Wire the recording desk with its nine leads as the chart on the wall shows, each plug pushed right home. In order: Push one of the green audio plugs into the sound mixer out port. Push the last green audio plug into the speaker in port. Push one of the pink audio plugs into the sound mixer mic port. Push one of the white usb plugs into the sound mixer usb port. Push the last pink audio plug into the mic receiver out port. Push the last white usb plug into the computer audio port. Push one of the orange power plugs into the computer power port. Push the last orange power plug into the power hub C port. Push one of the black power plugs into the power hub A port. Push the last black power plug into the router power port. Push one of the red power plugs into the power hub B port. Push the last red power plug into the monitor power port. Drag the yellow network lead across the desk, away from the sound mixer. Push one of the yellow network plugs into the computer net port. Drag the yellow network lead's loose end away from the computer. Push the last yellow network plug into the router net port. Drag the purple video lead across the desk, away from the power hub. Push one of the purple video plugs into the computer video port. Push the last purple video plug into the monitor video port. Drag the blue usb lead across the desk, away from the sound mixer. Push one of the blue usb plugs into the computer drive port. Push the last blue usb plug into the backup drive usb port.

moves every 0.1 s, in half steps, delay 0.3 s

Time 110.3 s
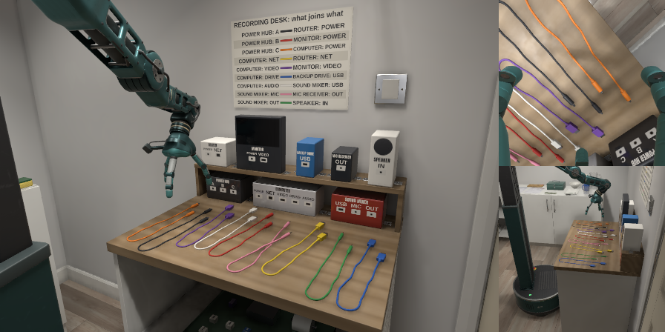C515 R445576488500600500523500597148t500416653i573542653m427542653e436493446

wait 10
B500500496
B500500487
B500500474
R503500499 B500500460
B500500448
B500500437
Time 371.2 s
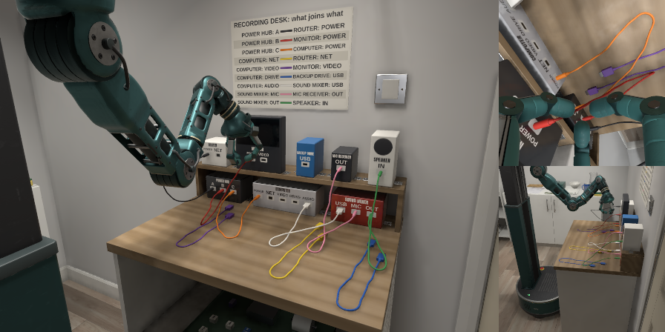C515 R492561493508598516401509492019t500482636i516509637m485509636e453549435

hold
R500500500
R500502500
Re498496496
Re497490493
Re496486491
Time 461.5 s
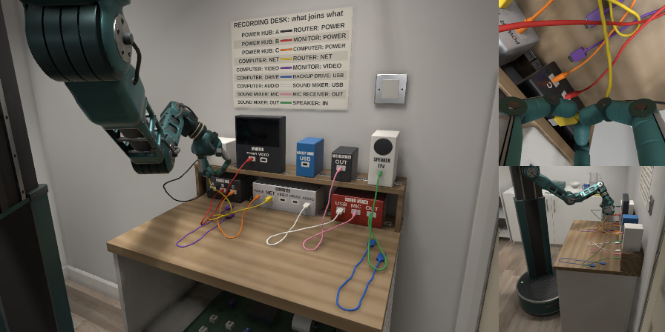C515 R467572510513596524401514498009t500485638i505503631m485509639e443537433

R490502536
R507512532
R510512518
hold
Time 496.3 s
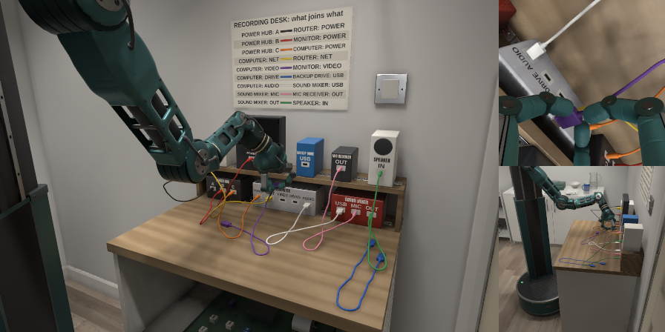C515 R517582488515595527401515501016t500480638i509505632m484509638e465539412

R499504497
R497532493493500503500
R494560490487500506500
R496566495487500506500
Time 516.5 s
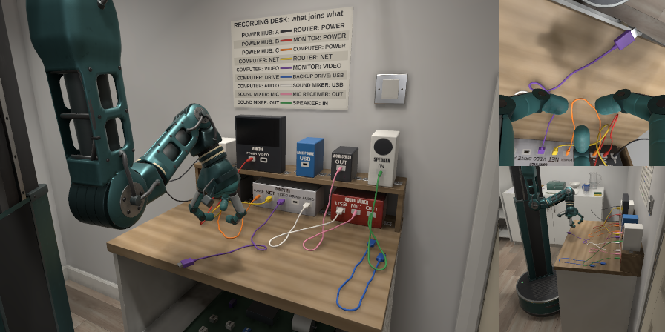C515 R480580433498594534426476563034t500474637i522513637m478513637e445541366

R502502520518528509500
R503500518518530509500
R504500516518530509500
R503500514517530510500
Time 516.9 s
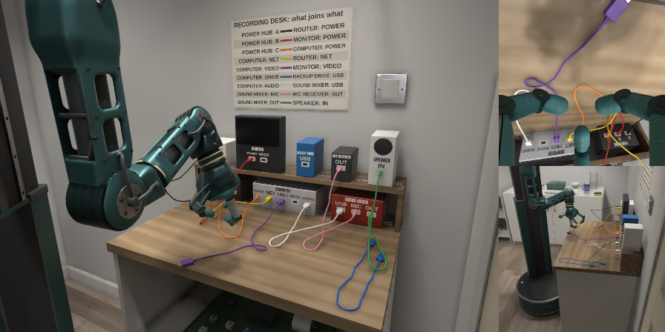C515 R480580437501589545440465571034t500474637i522513637m478513637e445541366

R503500514515530509500
R504500512514530511500
R504500509514530511500
R507500509514532511500
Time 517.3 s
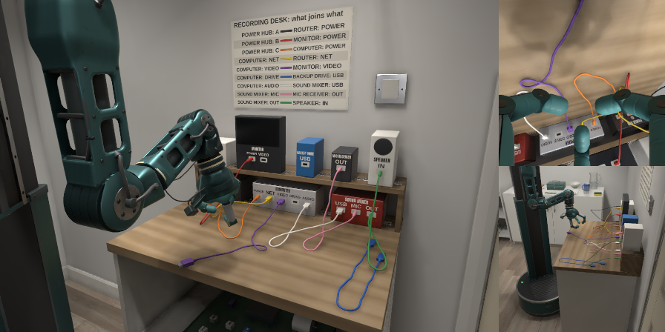C515 R481580441506583555459452577034t500474637i522513637m478513637e444541365

R505500508514532511500
R506500506513532513500
R507500504512532512500
R508502502512532512500
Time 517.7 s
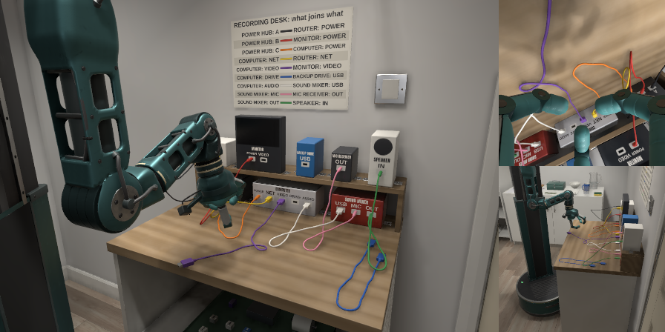C515 R483580443514577562483440579034t500474637i522513637m478513637e444541364

R506502501512532512500
R505502499509532512500
R505502499508532514500
R507504497508534514500
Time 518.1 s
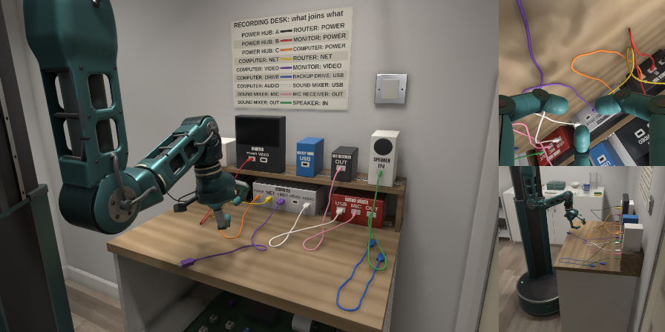C515 R484580444522573564506433574034t500474637i522513637m478513637e443541363

R505506496508534514500
R504506493508534514500
R504506493507534516500
R503506490507534516500
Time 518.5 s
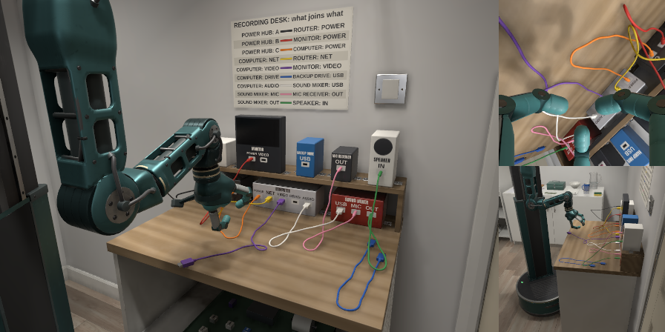C515 R486581443530572562530431566034t500474637i522513637m478513637e443541362

R502508489505532515500
R500508488504532516500
R500508488504534516500
R499510486501534517500
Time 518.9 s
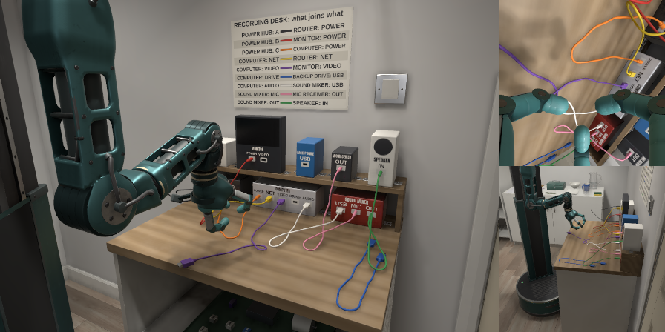C515 R487582441537573557552433553034t500474637i522513637m478513637e442541361

R498510485501534517500
R495510485501534517500
R493510484501534517500
R493510484500532519500
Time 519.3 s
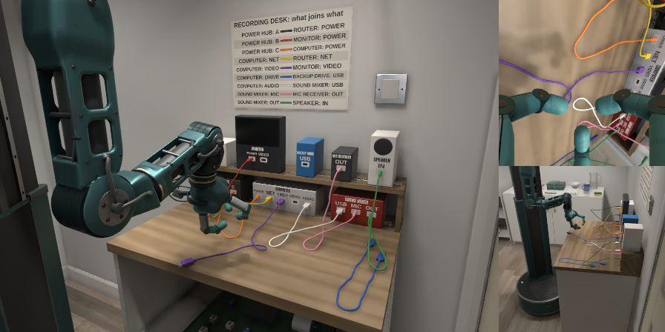C515 R487584438541577549570439537034t500474637i522513637m478513637e442541361

R491510483500532519500
R490510482499532518500
R487512483498534520500
R487510483498534520500
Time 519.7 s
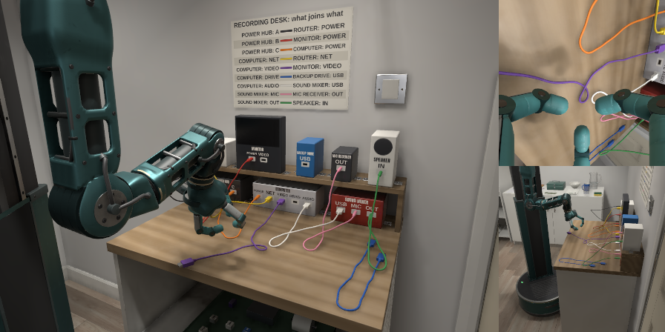C515 R485586435541582539584449518034t500474637i522513637m478513637e441541360

R483510481497532521500
R481510482497532521500
R479510481494532522500
R480510483495530520500
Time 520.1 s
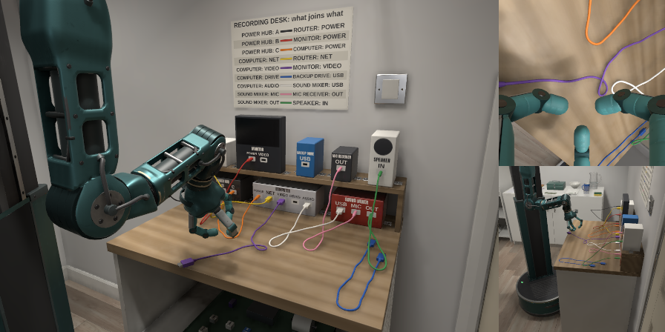C515 R482588431538587530592460500034t500474637i522513637m478513637e441541360

R487506490497518512500
hold
hold
R500500500500500500500
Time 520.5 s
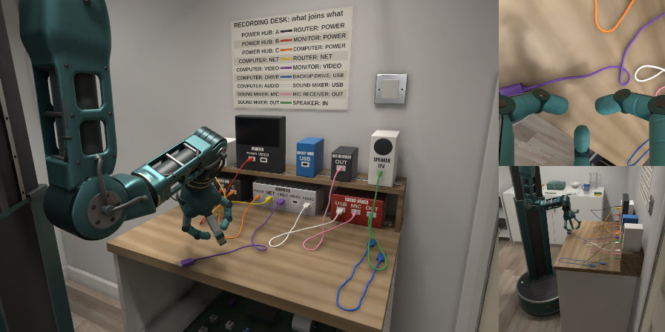C515 R478591427530593519594473481034t500474637i522513637m478513637e440541359

hold
R498500499499502502500
R490502494497512510500
R480504486494524518500
R474506482494530522500
R471504483493532524500
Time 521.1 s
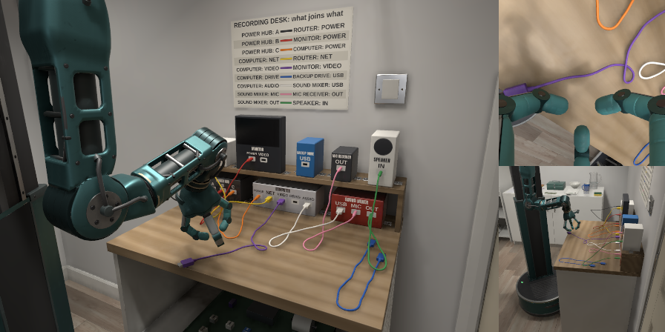C515 R478591427529594518594475479034t500474637i522513637m478513637e440541359

R470504484493530524500
R470502484490530524500
R467500485490530524500
R468498488491528523500
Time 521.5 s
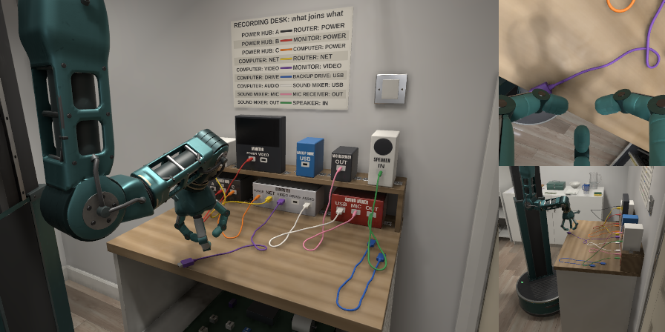C515 R472592423517598508591488460034t500474637i522513637m478513637e440541358

R477498491494516515500
hold
hold
R502502501500500500500
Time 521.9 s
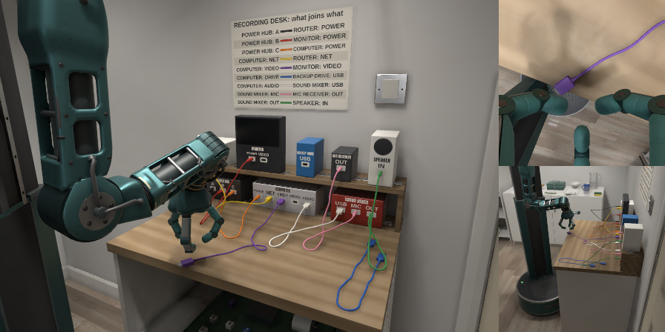C515 R464592420501600500582499442034t500474637i522513637m478513637e439541358

hold
R500500500
R499502502t500503500i498499500m502499500
R496522514502492501500t500503499i497498498m503498498
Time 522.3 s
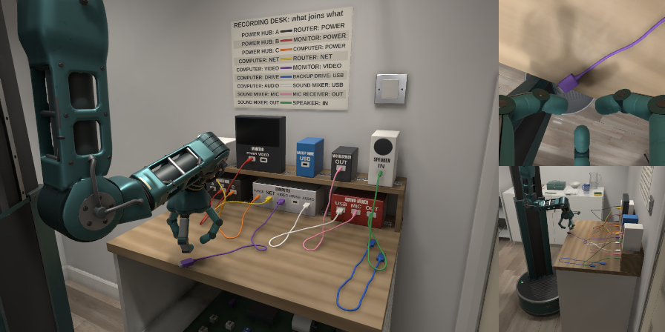C515 R464592420500600499582499442034t500474637i522513637m478513637e439541358

R493544528502484501500t500502500i498499500m502499500
R492552530502484501500t500502499i497498499m503498499
R495548520500488500500t500500501i500500501m500500501
R498538508
R499528502
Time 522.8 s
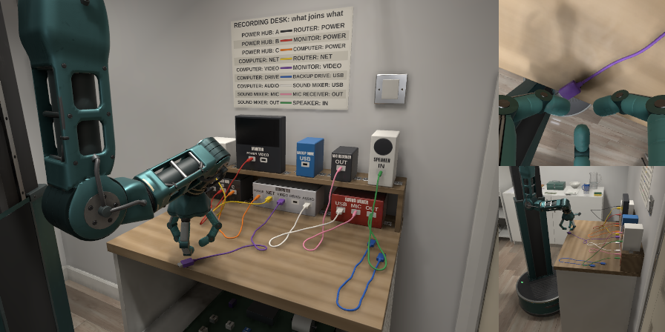C515 R463596423500600500585500447029t500477636i520511636m480511636e441541359

R498518499
R500512500
R500508500
hold
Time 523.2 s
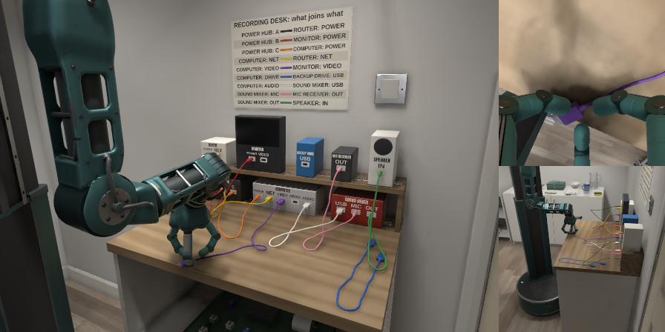C515 R463605425500600500587500451029t500477637i519511637m481511637e442541362

hold
hold
Rt500505500i496498501m505497500
hold
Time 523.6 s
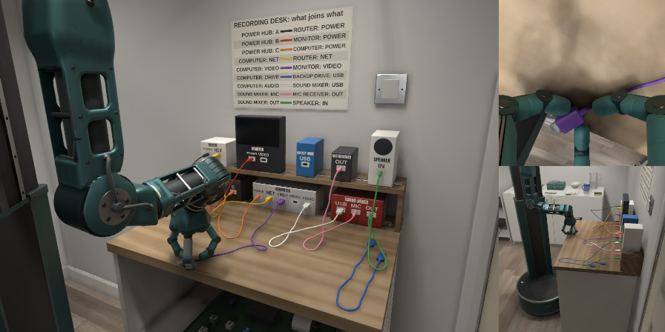C515 R463606425500600500587500451029t500477637i519511636m480511637e442541362

Rt500505499i496498500
Rt500500499i499499499m501499499
Rt500503497i495497497m505497496
Rt500506496i492495495m508495494
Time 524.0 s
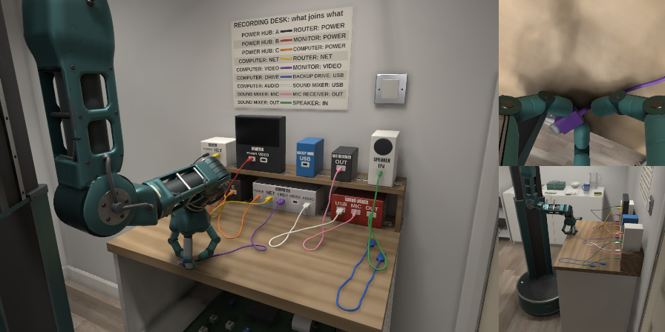C515 R463606425500600500587500451023t500480638i518510637m483510637e442541362

Rt500508495i490494494m510494493
Ri494496496
R500500500497500505500
R500502500491500515500t500507496
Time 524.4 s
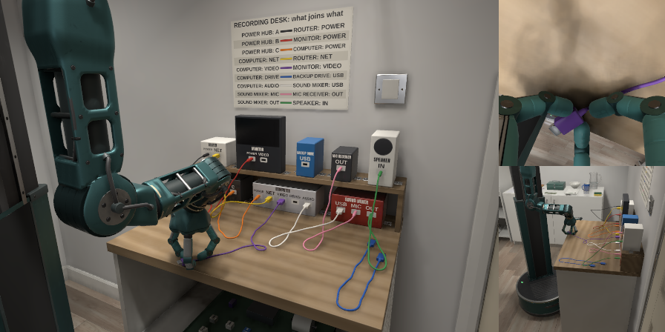C515 R463606425500600500587500451020t500480637i514508635m483510637e442541362

R502502501486500524500i500500501
R502504501483500529500
R502504501483500529500
R502504501483500529500t500509495i499499500m511493493
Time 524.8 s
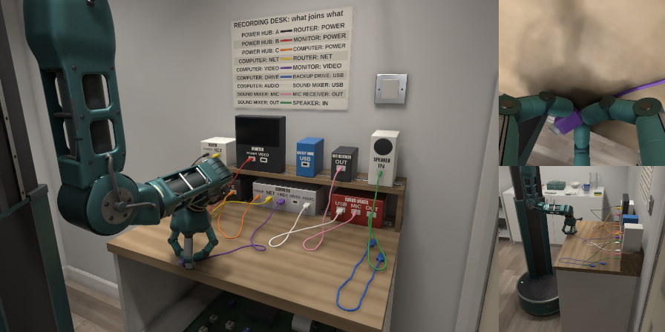C515 R462607425496600497587503451016t500480637i508505631m483510637e444541364

R500502500487500522500
R498502499492500514500
R497496498
R497484498
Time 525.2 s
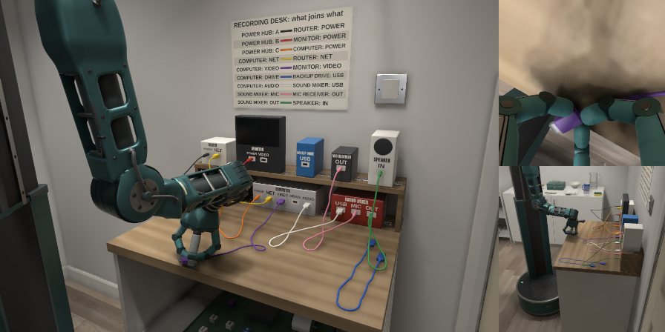C515 R463606425476596486586514450015t500480637i507504631m483510637e451541374

R497470498
R498456499
R499460497
hold
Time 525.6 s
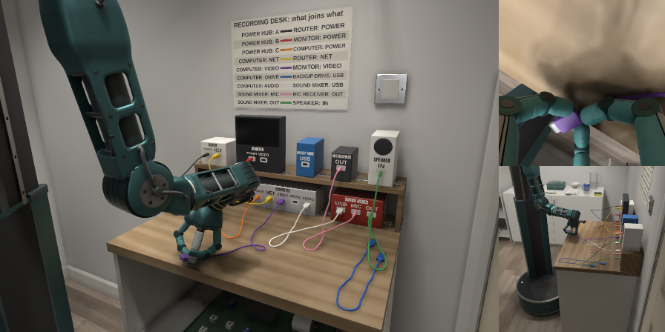C515 R462604425470594483585518450015t500480637i507504631m483510637e453540375

R500496500
hold
hold
hold
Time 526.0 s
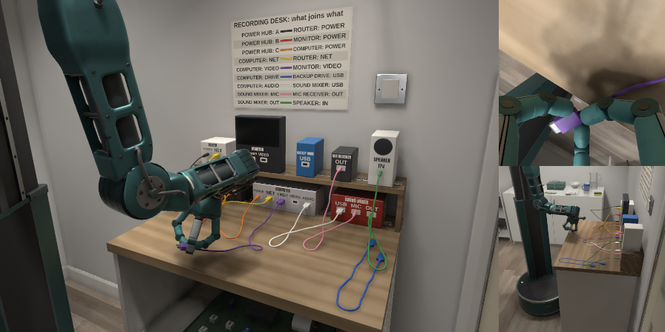C515 R462598425470594483585518450014t500480637i507504631m483510637e452540375

R513504510508490491500
R525510520516482481500
R532512524521478477500
R533510527522476478500
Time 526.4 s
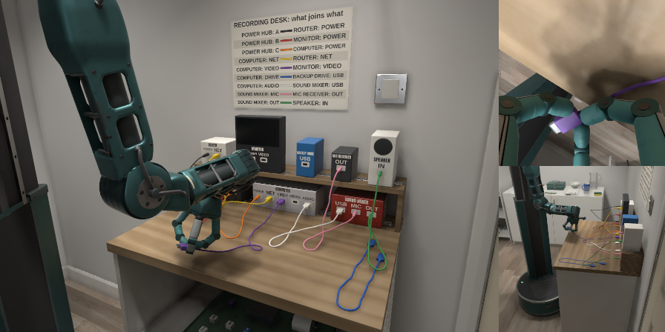C515 R462598425470594483585518450014t500480637i507504631m483510637e453540375

R533508527521476477500
R532506528521476477500
R530502527521474477500
R530500527518474478500
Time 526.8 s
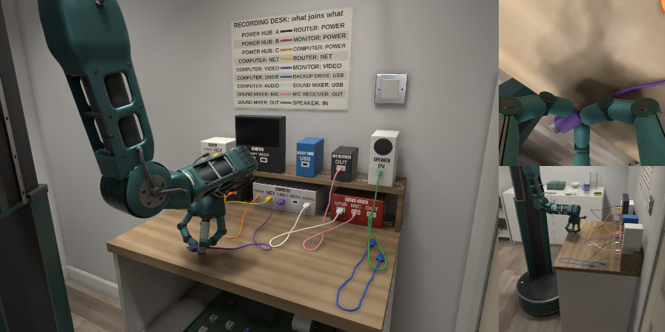C515 R468600430485599492593511464014t500480637i507504631m483510637e453540376

R529500529518474478500
R528498528518472478500
R528496528518472478500
R525494529515472479500
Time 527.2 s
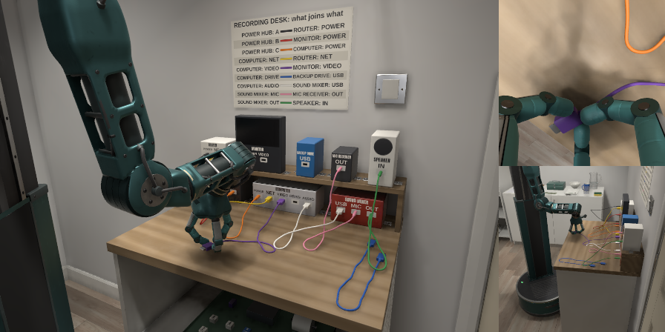C515 R475601436502600505598499482014t500480637i507504631m483510637e453540376

R524492530515472479500
R522490529515470479500
R520488528515470479500
R519488530513470478500
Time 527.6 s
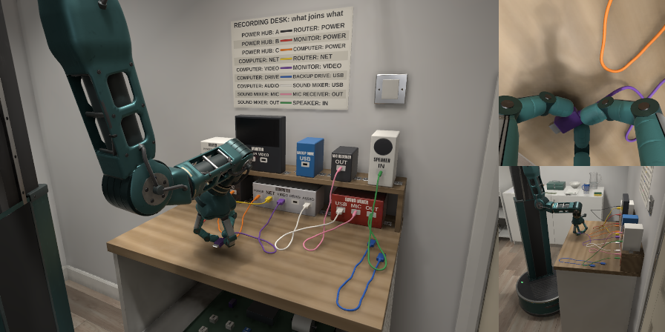C515 R481600442514597518599485501014t500480637i507504631m483510637e453540377

R518488529512470479500
R516486528511468478500
R514484527511468478500
R511484528511468478500
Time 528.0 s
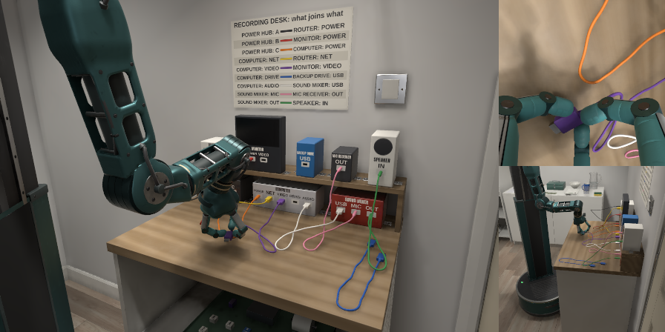C515 R486597449525591534592467522014t500480637i507504631m483510637e453540378

R510484527510468480500
R510484527508468479500
R508484526508466479500
R505484524505466480500
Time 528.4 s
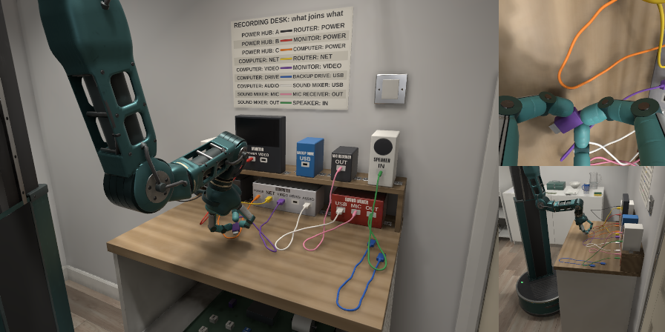C515 R489594455528585545581454536014t500480637i507504631m483510637e453540379

R503484523505466480500
R503484523505466480500
R501484522505466480500
R500484519503466479500
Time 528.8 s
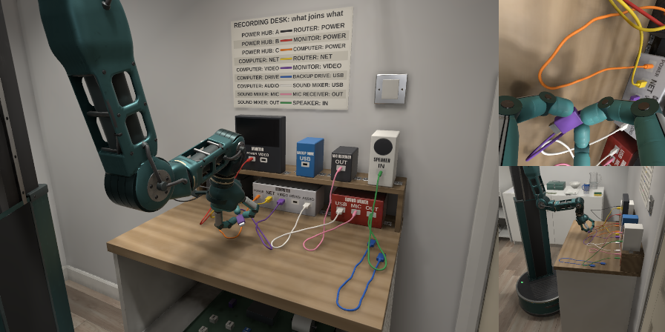C515 R491591461528577557560440553014t500480637i507504631m483510637e453540380

R499484518501466479500
R497486517501466479500
R497486517501466479500
R496486514501466479500
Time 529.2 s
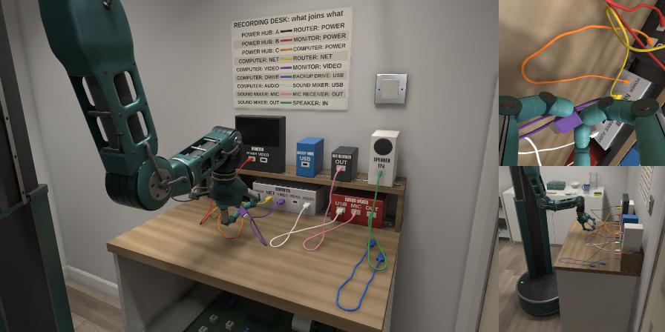C515 R491587465523572565536431563014t500480637i507504631m483510637e453540381

R496486514498466480500
R496488511498466480500
R494488510496466479500
R493490508496468479500
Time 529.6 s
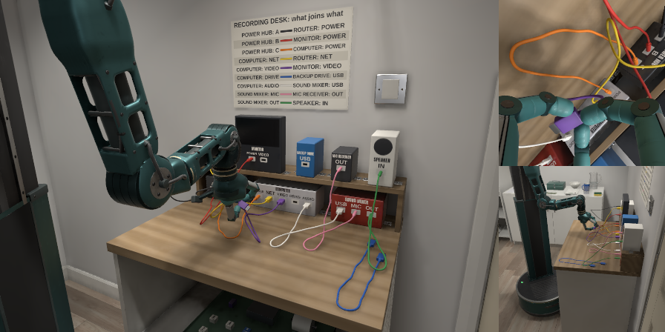C515 R490584469517569570509428569014t500480637i507504631m483510637e453539382

R496490507494468478500
R497492505493468480500
R495490504493466480500
R496492502492466479500
